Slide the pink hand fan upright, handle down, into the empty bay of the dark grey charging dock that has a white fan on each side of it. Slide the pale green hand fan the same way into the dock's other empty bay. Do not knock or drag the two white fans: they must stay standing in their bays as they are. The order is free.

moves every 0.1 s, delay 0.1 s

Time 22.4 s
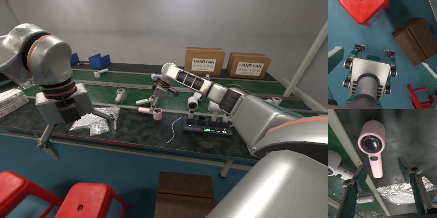C535 R481622430460590516480509402067e565570358 L440581319500600500581500558144e384530257

R498505513497507507500
R501504506
hold
hold
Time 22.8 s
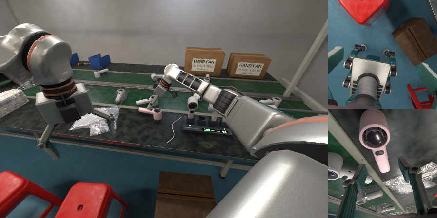C535 R478623435452586514470500404067e560571358 L440581319500600500581500558144e384530258

hold
hold
hold
R498503501
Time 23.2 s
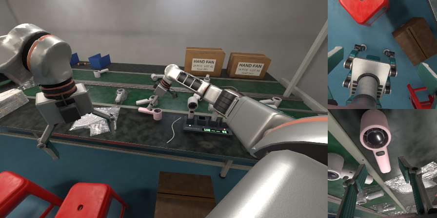C535 R479623436452586515470500405067e561571358 L440581319500600500581500558144e384530258

R496508502500500500495
R491516503
R488523504500500500487
R485527504
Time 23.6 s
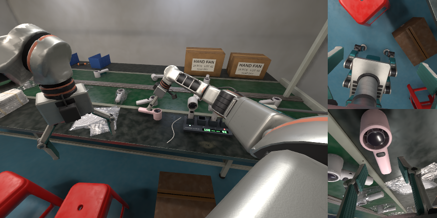C535 R478626436452586515470500405062e559572358 L440581319500600500581500558144e384530258

R485527505500500499497
R488522504
R491515503
R496508501501500500500
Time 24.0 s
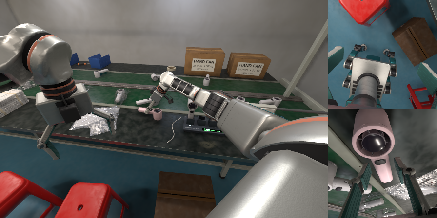C535 R473635438452587514470499405051e549574357 L440581319500600500581500558144e384530258

hold
hold
R500500501500500500460
R500500501500500500460
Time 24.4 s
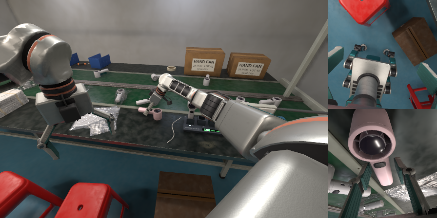C535 R471637438452587515470500404051e548574357 L440581319500600500581500558144e384530258

R500500500500500500460
R500500500500500500467
hold
R500496500
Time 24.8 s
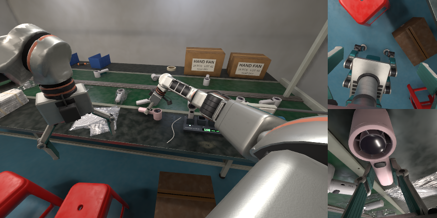C535 R471637438452587515470500404032e547574357 L440581319500600500581500558144e384530258

R500490500
R500479500
R500469500
R500463500e509484506
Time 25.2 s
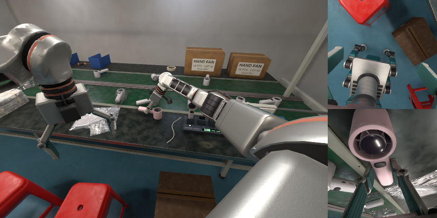C535 R472634438452587515470500405032e548573357 L440581319500600500581500558144e384530257

R500463500e508483505
R501471500e506486504
R500480499
R500490499
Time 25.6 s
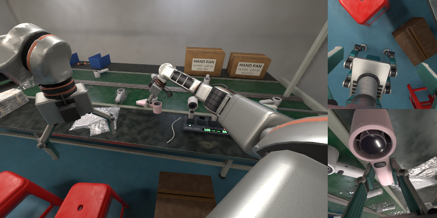C535 R472622438452586515470500405033e551568359 L440581319500600500581500558144e384530257

R500495500
hold
hold
hold
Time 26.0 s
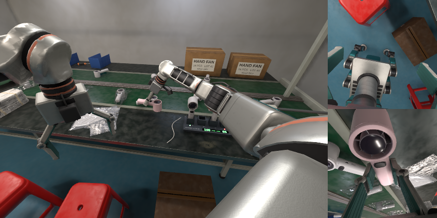C535 R472619438452587515470500404033e552567359 L440581319500600500581500558144e384530257

R502497498501498498500
R504493495502496495500
R508487490503491491500
R511483485505487488500
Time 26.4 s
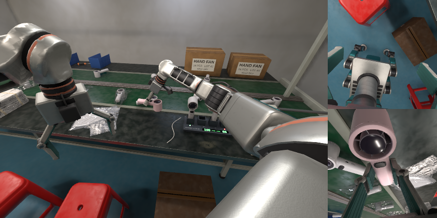C535 R472618437454587515472502404033e552567359 L440581319500600500581500558144e384530257

R515479480508482483500
R520476476511479479500
R524474473514476476500
R527476471516475475500
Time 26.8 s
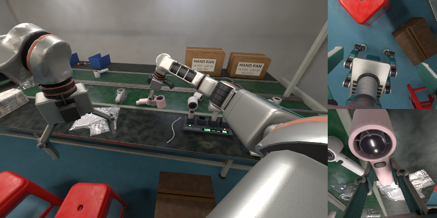C535 R477612431467593516492514401033e556563360 L440581319500600500581500558144e384530257

R528478471518474475500
R530480471519475475500
R532482470521476476500
R535484469523476477500
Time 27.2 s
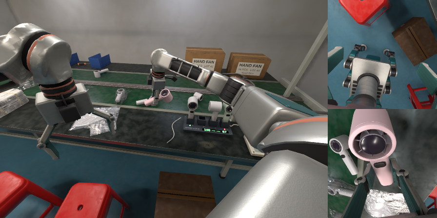C535 R486604421488595530528532410033e566559360 L440581319500600500581500558144e384530257

R539487469524477478500
R542489468525478478500
R547493468526480477500
R550497468526481475500
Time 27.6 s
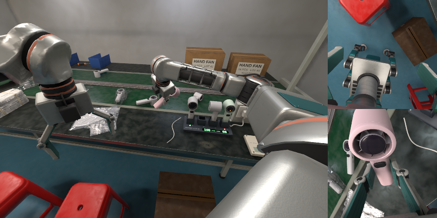C535 R499599410500583556561544434032e581558358 L440581319500600500581500558144e384530257

R555501470525483473500
R558506473524485471500
R561511478523488469500
R562515483521489468500
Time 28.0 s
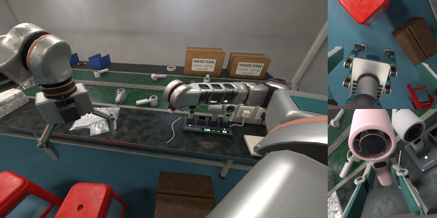C535 R518598400508561579585537463033e597559352 L440581319500600500581500558144e384530258

R562519490518491468500
R560521496516493469500
R552522501512495473500
R542520505509496478500
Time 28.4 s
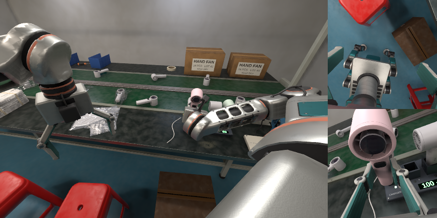C535 R539604396516535592598509480033e610561343 L440581319500600500581500558144e384530258

R530514506506498485500
R519510505503499491500
R510505502
R504502501
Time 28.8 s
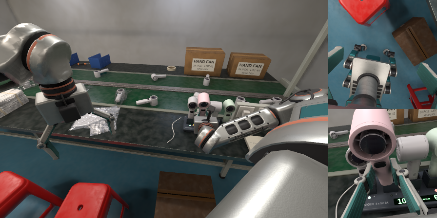C535 R551610397519523595598489484033e616560339 L440581319500600500581500558144e384530257

hold
hold
hold
R500500500501500500500
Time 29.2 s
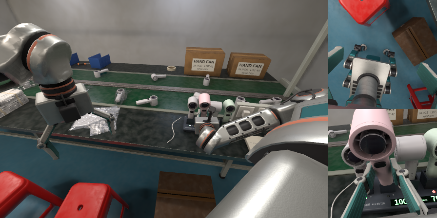C535 R552611397519523595598488484033e616560338 L440581319500600500581500558144e384530257

R500500501
R501501503
R501502506
R502503510
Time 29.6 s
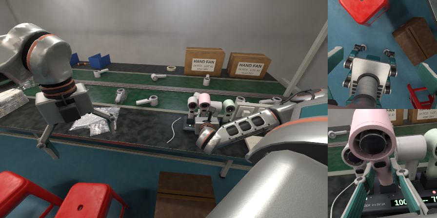C535 R552611398519522596598488483033e616560338 L440581319500600500581500558144e384530257

R503505513
R503506515
R502507514
R502507512e496498503
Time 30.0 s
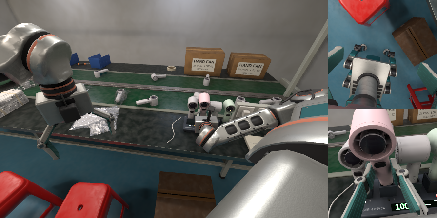C535 R553613402519522596598488483033e616560339 L440581319500600500581500558144e384530257

R501508508
R501508506
R501509503498500500500
R501507503497500501500
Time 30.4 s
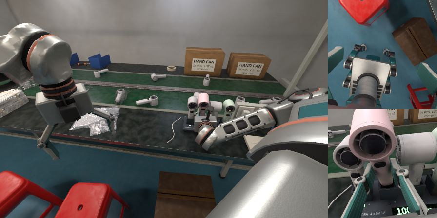C535 R554615405519522596598488483033e615560340 L440581319500600500581500558144e384530258

R501506502496500501500
R501505502495500501500
R501505502495501501500
R500504502495501501500
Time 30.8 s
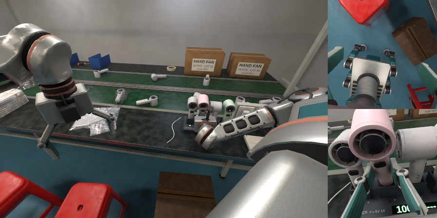C535 R554618406519526595598488484033e615560339 L440581319500600500581500558144e384530258

R500503502
R500502501497500500500
R500501501
R500500501499500500500
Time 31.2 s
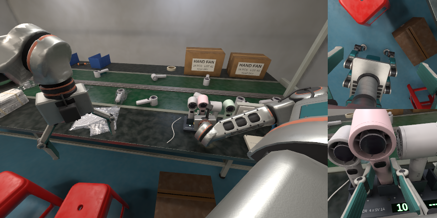C535 R554619407519531593598488484033e616559339 L440581319500600500581500558144e384530258

hold
hold
hold
hold
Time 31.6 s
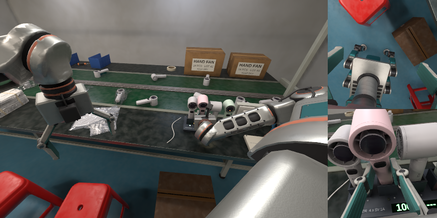C535 R554619407519532593598488484033e616559339 L440581319500600500581500558144e384530258

R500500500
R500501500499500501500
R501502500
R501502501498500502500
R501502501497501502500
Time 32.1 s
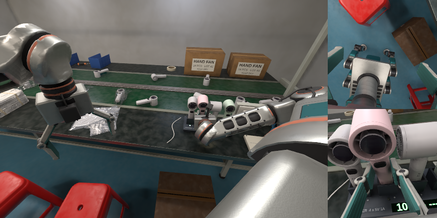C535 R554620407519533592598488484033e616559339 L440581319500600500581500558144e384530258

R501503502496501502500
R501504502496501502500
R501505503496500503500
R502506503495500504500
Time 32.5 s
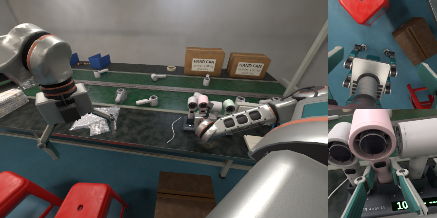C535 R555621408519537591598490483033e616558339 L440581319500600500581500558144e384530258

R502506503495500504500
R501506502495500504500
R501506502495501503500
R501506502495501503500
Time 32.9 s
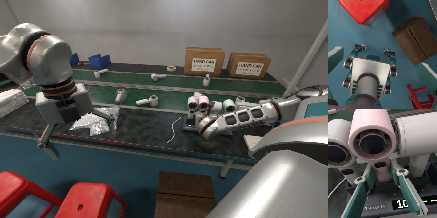C535 R555623409517543588598494484033e618557338 L440581319500600500581500558144e384530258

R501506502496500503500
R501505502497500503500
R500504502498500502500
R500503502498500501500
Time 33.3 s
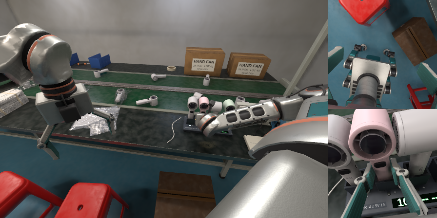C535 R556625410516549586599496484033e619556337 L440581319500600500581500558144e384530258

R500502501499500501500
R500501501499500501500
hold
hold
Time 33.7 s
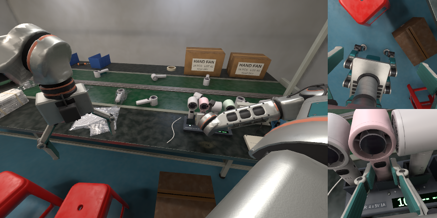C535 R556626410516550585599497483033e619555337 L440581319500600500581500558144e384530258

hold
R500500500500500500512
hold
hold
hold
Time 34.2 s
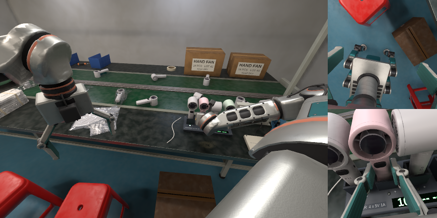C535 R556626410516551585599497483033e619555337 L440581319500600500581500558144e384530258

hold
hold
R500500499
R499498495
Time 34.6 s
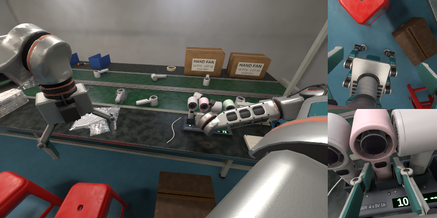C535 R556626410516551585599497483045e619555337 L440581319500600500581500558144e384530258

R498496490
R496492480
R495488471
R493484463499500500500
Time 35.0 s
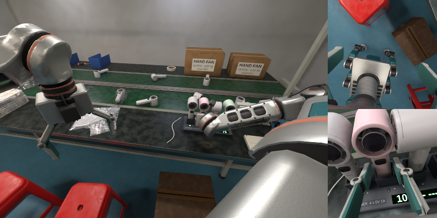C535 R555625407516551585599497483045e620555336 L440581319500600500581500558144e384530258

R493479460498500501508
R494469465494500501500
R496459474490501502514
R497455484487501502500
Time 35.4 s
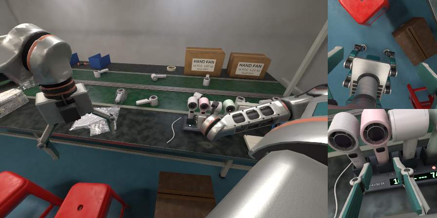C535 R553618394515553583599498484052e622553334 L440581319500600500581500558144e384530258

R498458490487500502500
R499468494490500501500
R499478496493500501500
R500489498
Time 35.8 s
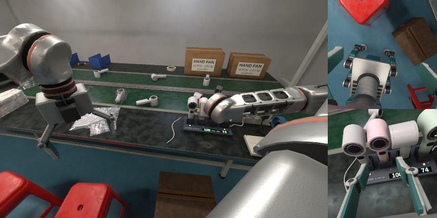C535 R552604389514565575599498484059e626548330 L440581319500600500581500558144e384530258

R500495500
hold
hold
hold
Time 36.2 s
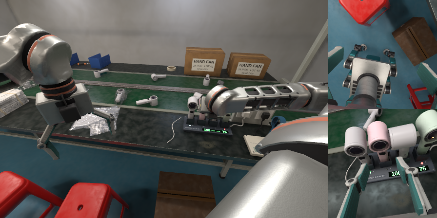C535 R552601389514567573599498484059e626547330 L440581319500600500581500558144e384530258

hold
hold
hold
hold
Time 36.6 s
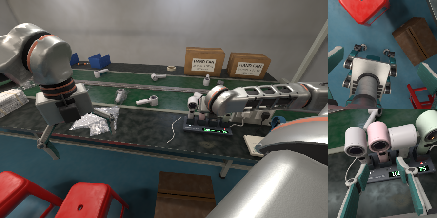C535 R552601389514567573599498484059e626547330 L440581319500600500581500558144e384530258

hold
hold
hold
hold
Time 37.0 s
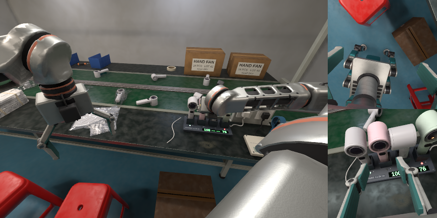C535 R552601389514567573599498484059e626547330 L440581319500600500581500558144e384530258

hold
hold
hold
hold
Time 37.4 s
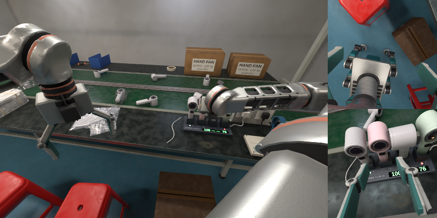C535 R552601389514567573599498484059e626547330 L440581319500600500581500558144e384530258

done
